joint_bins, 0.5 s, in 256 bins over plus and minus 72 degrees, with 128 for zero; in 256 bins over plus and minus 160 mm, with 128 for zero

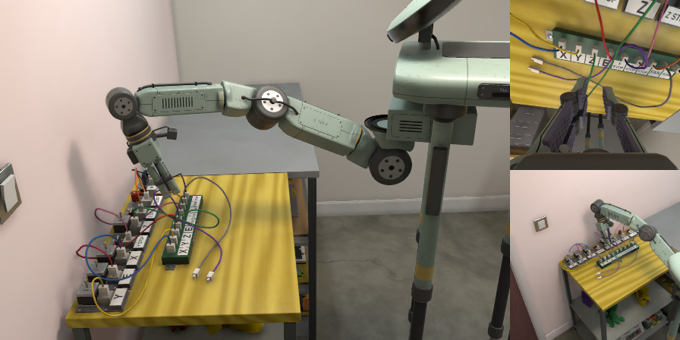R joints -16 121 -135 34 146 -115 11, 745 278 172, -30 -16 -94, 49 -87 0, 22. Torso joints 608. Base. Camera 140 1326 754, 30 -86 -42, -95 -31 -5

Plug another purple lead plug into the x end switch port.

145 129 151 151 144 137 199 106 129 128 128 128
